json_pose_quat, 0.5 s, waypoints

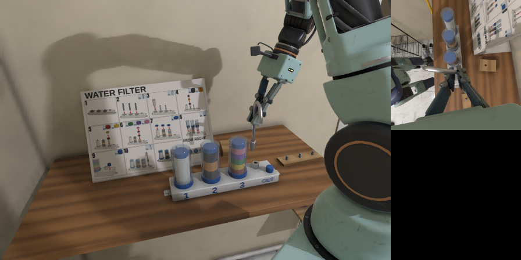R 364 -213 1063, 15 40 -90, 93 -35 0, 8. Base. Camera 0 336 1367, 67 -58 -47, -68 -74 -5
{"arm": {"position": [0.364, -0.213, 1.063], "rotation": [0.125, -0.803, -0.554, -0.180], "gripper": 0.008}, "base": [0.000, 0.000, 0.000]}

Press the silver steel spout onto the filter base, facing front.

{"arm": {"position": [0.358, -0.213, 1.042], "rotation": [0.141, -0.737, -0.640, -0.165], "gripper": 0.000}}
